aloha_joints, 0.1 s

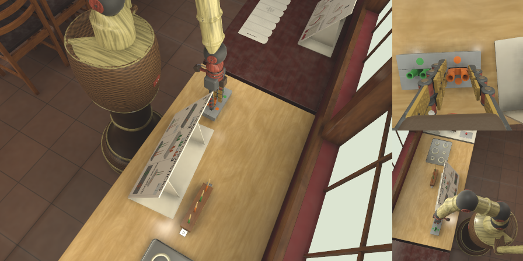R joints 2 18 34 112 -6 7 12, 496 -17 76, 14 -2 -99, -13 -99 0, 40. Torso joints 351. Base. Camera 607 -678 1021, -12 46 -88, 92 38 7
[0.030, 0.310, 0.600, 1.957, -0.100, 0.129, 0.201, 0.30, 0.351, 0.000, 0.000, 0.000]

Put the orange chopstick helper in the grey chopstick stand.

[0.030, 0.320, 0.608, 1.950, -0.107, 0.118, 0.208, 0.27, 0.351, 0.000, 0.000, 0.000]
